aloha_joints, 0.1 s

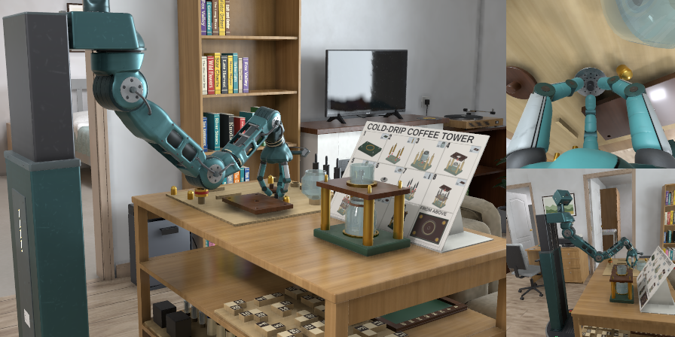R joints -7 41 86 15 -89 161, 617 96 860, 0 0 -100, -86 -51 0, 27, tips 0 -22 153, 19 11 153, -18 11 153. Torso joints 563. Base. Camera -503 -1444 1273, 55 82 -18, 83 -56 -1
[-0.126, 0.713, 1.500, 0.259, -1.557, 2.814, 0.18, 0.000, -0.022, 0.153, 0.019, 0.011, 0.153, -0.018, 0.011, 0.153, 0.563, 0.000, 0.000, 0.000]

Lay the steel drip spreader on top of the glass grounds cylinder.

[-0.126, 0.700, 1.491, 0.259, -1.535, 2.809, 0.11, 0.000, -0.017, 0.153, 0.014, 0.008, 0.153, -0.014, 0.008, 0.153, 0.563, 0.000, 0.000, 0.000]
